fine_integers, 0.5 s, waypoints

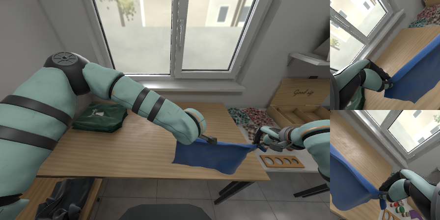R 328 -372 1141, 1 0 -100, 99 -13 1, 0, tips 9 32 105, 17 45 105, 4 46 106. L 363 -81 1142, 0 0 -100, -99 11 0, 0, tips 15 -31 105, 18 -44 106, 4 -42 104. Base. Head 0 40. Camera 84 -3 1531, 75 0 -66, 0 -100 0
32849,-37218,114113,23583,20680,107,21,852,3224,10459,1720,4457,10498,428,4553,10598,36277,-8063,114228,-20973,23381,53,0,1477,-3085,10532,1825,-4443,10620,354,-4210,10385,0,0,0,-13,7000

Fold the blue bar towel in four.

32853,-37224,114121,23584,20679,105,0,1469,5223,9655,1654,3311,9985,426,3810,10250,36291,-8039,114231,-20963,23381,61,0,1516,-5211,9671,1602,-2809,9905,413,-4009,10227,-3,0,-3,-16,7000
